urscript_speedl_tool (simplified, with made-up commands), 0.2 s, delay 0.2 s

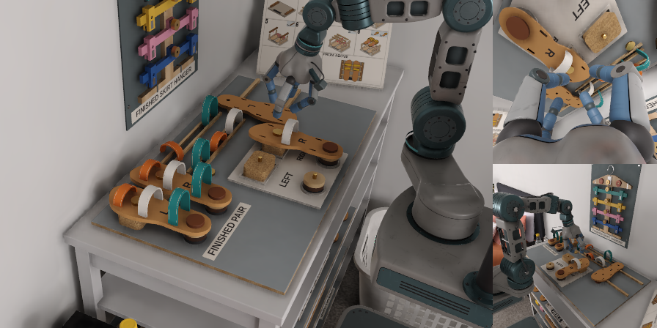R 138 710 1239, -20 97 16, -90 -24 36, 34, tips 0 -26 157, 47 0 158, 0 27 158, -47 0 158. Base. Camera 876, 4 59 81, 100 -6 0

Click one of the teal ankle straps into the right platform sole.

speedl(in_tool([0.165, 0.168, 0.075, 0.32, 0.09, 0.03]), a=5)
rq_move(201)
set_thumb([0.000, 0.000, 0.000])
set_index([0.000, 0.000, 0.000])
set_middle([0.000, 0.000, 0.000])
set_ring([0.000, 0.000, 0.000])
set_base([0.000, 0.000, 0.00])
